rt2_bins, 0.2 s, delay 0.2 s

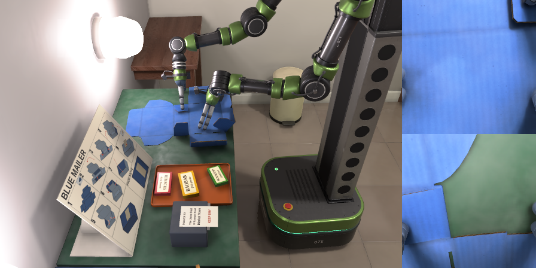R 642 -132 26, 0 -4 -100, -1 -100 4, 126, tips 0 -75 146, 12 74 147, -12 74 146. L 547 16 18, 35 -3 -94, -16 -99 -3, 126, tips 0 77 145, 12 -74 147, -12 -75 146. Base. Camera 591 1269 953, -1 -77 -64, -100 6 -5

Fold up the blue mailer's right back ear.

0 127 128 128 128 127 128 31 128 127 127 128 126 128 128 126 128 128 128 128 128 128 128 14 128 127 129 128 128 128 128 128 128 128 128 128
